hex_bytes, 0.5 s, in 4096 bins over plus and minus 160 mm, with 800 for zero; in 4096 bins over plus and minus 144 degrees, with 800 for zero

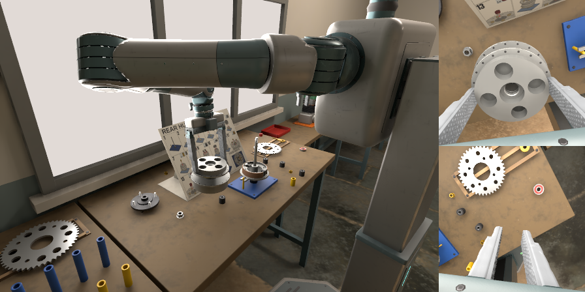R 411 283 1189, 0 100 0, 99 0 15, 31. L -30 391 752, 11 98 -14, 77 0 64, 111. Base. Camera 579, 0 40 92, 100 -1 0

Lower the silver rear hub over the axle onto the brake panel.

80180B801800800800C15881D23385800800800361800800800
